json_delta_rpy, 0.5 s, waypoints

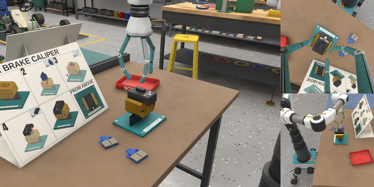R 502 -55 199, 0 0 -100, 7 100 0, 74, tips 0 -72 199, 25 15 200, -25 15 200. Base. Camera 74 613 527, 48 -76 -44, -84 -54 2

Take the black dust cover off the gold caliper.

{"arm": {"position": {"x": 0.1, "y": -0.9, "z": -76.0}, "index": {"index_x": -0.3, "index_y": -0.1, "index_z": -0.1}, "middle": {"middle_x": 0.3, "middle_y": -0.1, "middle_z": -0.1}}, "base": {"forward": 0.0, "left": -0.1, "turn_left": 0.0}}
